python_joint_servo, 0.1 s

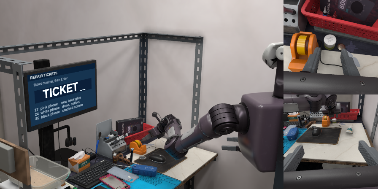R joints -11 20 -20 120 -34 -12 -161, 444 39 146, 56 82 -16, 83 -56 0, 110. L joints 41 28 -34 62 12 -67 -122, 725 416 79, 51 56 -65, 74 -68 0, 40. Torso joints 670. Camera -1103 719 850, 95 -14 -26, -14 -99 2
right.servo_j([-0.195, 0.344, -0.343, 2.100, -0.590, -0.209, -2.812])
right.gripper.move(0.110)
left.servo_j([0.714, 0.482, -0.597, 1.084, 0.203, -1.169, -2.136])
left.gripper.move(0.040)
torso.move(0.670)

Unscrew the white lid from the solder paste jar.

right.servo_j([-0.194, 0.344, -0.343, 2.098, -0.590, -0.207, -2.813])
left.servo_j([0.727, 0.472, -0.595, 1.039, 0.194, -1.138, -2.133])
